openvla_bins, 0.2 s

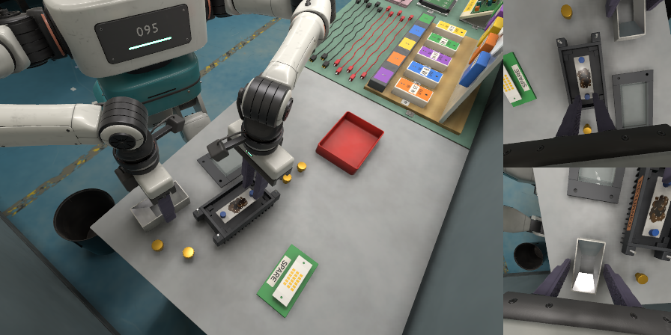R -204 78 626, -7 55 83, 65 66 -38, 72. L 3 45 628, -7 55 83, -65 -66 37, 25. Base. Camera 613, 7 -55 -84

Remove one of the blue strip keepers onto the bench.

128 126 125 128 128 128 144 127 133 135 128 128 128 49 128 128 128
